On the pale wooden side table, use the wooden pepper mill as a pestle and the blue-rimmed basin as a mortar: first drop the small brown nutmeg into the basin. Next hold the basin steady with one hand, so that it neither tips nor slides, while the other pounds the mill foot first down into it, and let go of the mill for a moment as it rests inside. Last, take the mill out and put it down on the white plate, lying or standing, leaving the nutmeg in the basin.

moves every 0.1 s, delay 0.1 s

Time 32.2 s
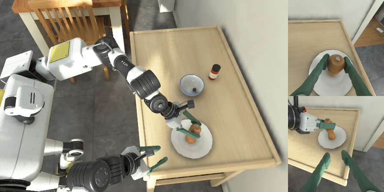C557 R518701309565567537549500413034e460659211 L559710337572567482476500403041e463665412

hold
L500501500500500500539
hold
hold
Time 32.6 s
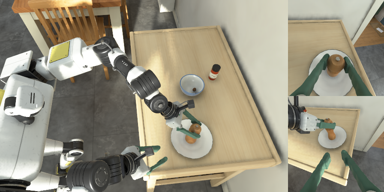C557 R517701309565567537549500413034e460659211 L559710337572567482476500403041e463665412

hold
hold
hold
hold
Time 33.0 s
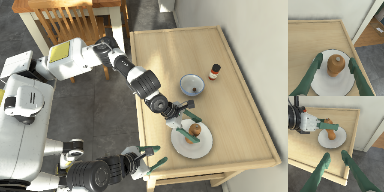C557 R517701309565567537549500413034e460659211 L559711337572567482476500403080e463665412

L497495501
L494488502
L489478503
L484470504
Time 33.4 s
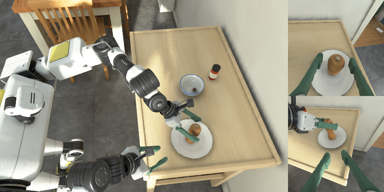C557 R517701309565567537549500413034e460659211 L558708338572567482476500403080e463664412

R500500500 L481465504
L480463505
L480464505
L482466504
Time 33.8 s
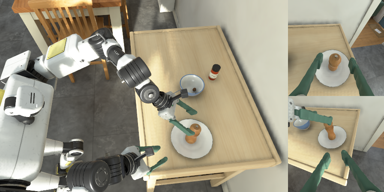C557 R517701309565567537550500413034e460659211 L550693340572567482476500403080e459655415

L486473503
L490481502
L495490502
hold
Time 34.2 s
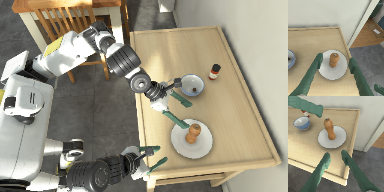C557 R517701309565567537549500413034e460659211 L543681341572567482476500403080e456648416

L500500500
hold
hold
hold
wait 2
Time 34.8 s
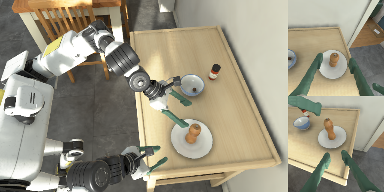C557 R517701309565567537549500413034e460659211 L543680342572567482476500403080e455648416

hold
hold
hold
hold
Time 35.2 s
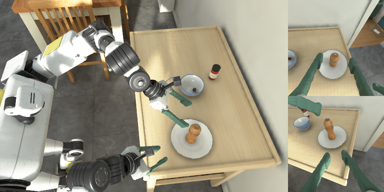C557 R517701309565567537549500413034e460659211 L543680342572567482476500403080e455648416

hold
hold
hold
hold
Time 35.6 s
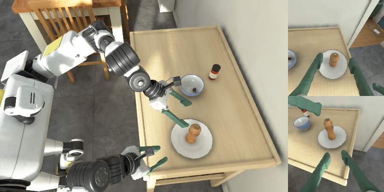C557 R517701309565567537549500413034e460659211 L543680342572567482476500403080e455648416

hold
hold
hold
hold
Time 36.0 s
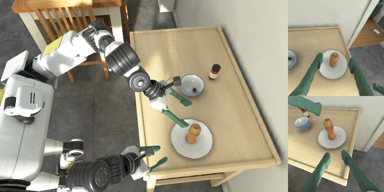C557 R517701309565567537549500413034e460659211 L543680342572567482476500403080e455648416

done
